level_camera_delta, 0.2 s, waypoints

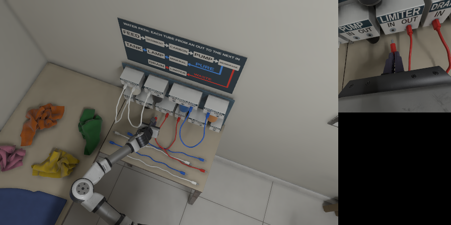R -98 1453 577, 23 70 68, 95 0 -32, 4. Base. Camera 1535, -1 91 40, 100 1 0

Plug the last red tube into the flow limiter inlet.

R509498514501505500496
